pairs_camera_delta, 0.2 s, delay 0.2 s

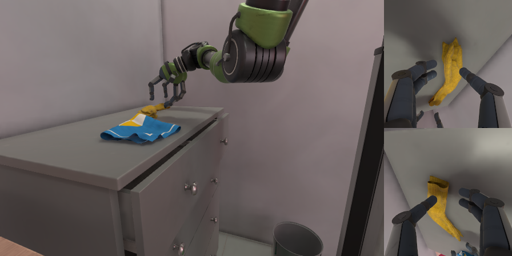R -103 -159 996, -31 93 19, 93 34 -16, 41, tips 0 -30 145, 12 29 146, -12 28 147. L -128 -111 782, -45 81 37, -89 -39 -22, 43, tips 0 31 146, 12 -29 147, -12 -29 147. Base. Camera 328, -2 -97 -24

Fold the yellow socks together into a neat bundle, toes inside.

R: position x=-8 y=-18 z=+13 rotation rx=+4.1 ry=-23.7 rz=-13.1 grip=+5 thumb thumb_x=+0 thumb_y=-2 thumb_z=+0 index index_x=+0 index_y=+3 index_z=+0 middle middle_x=+0 middle_y=+3 middle_z=+0 | L: position x=-6 y=-8 z=-6 rotation rx=+38.6 ry=-14.6 rz=-19.3 grip=+9 thumb thumb_x=+0 thumb_y=+4 thumb_z=+0 index index_x=+0 index_y=-5 index_z=+0 middle middle_x=+0 middle_y=-5 middle_z=+0 | base forward=+0 left=+0 turn_left=+0.0
